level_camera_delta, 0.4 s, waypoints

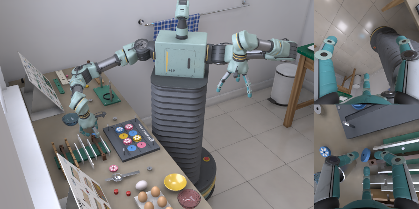R -348 1151 1423, 15 96 25, -28 28 -92, 44, tips 0 -30 146, 26 15 147, -26 15 146. L 360 846 1374, 0 100 0, -98 0 -19, 142, tips 0 82 147, 71 -41 147, -71 -41 147. Base. Camera 1200, 0 56 83, 100 1 0

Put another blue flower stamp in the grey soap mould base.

R500523500500500500501t500499500i500500500m500500500 L500500500 B500500500
